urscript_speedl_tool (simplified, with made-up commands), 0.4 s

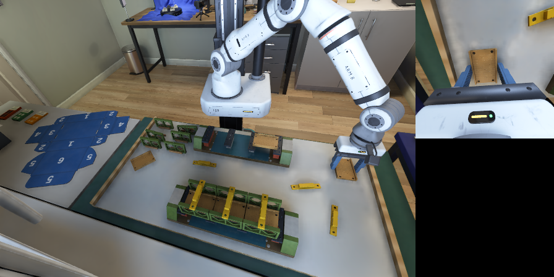R 406 574 382, 0 100 0, -97 0 25, 59. Camera 599, -7 72 70, 100 10 0

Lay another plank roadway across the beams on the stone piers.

speedl(in_tool([0.000, 0.000, -0.007, 0.00, 0.00, 0.00]), a=5)
rq_move(144)
